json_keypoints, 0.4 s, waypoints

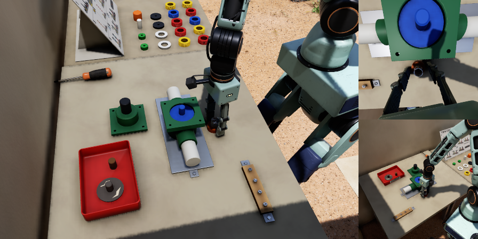R 373 -5 28, 0 0 -100, 0 -100 0, 56. Base. Camera 726 516 717, -27 -62 -74, -92 40 1
{"arm": {"points": [373.3, -4.9, 148.1, 373.5, 33.1, 28.1, 373.4, -42.9, 28.1]}, "base": [0.0, 0.0, 0.000]}

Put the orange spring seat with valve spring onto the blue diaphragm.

{"arm": {"points": [372.4, -5.9, 148.5, 373.5, 12.9, 28.6, 373.1, -23.1, 28.4]}, "base": [-0.1, 0.1, 0.000]}
